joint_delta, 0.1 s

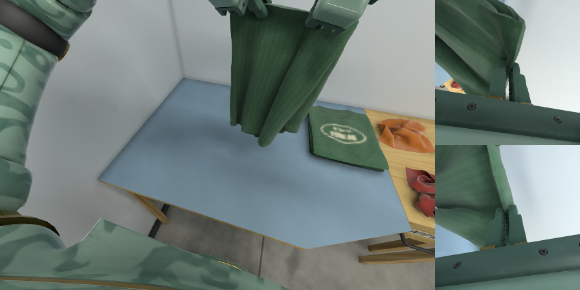R joints 143 22 -104 108 -125 84 -18, 516 -37 1306, 79 10 -60, 61 -14 78, 6. L joints 108 33 -65 107 100 -94 -6, 535 57 1308, 68 -42 -61, 61 -14 78, 6. Torso joints 353. Base. Head 17 52. Camera 133 22 1383, 59 18 -78, 30 -96 0

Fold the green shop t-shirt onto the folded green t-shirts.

R485544505510489442449498 L525479473511450476595499 B500500500
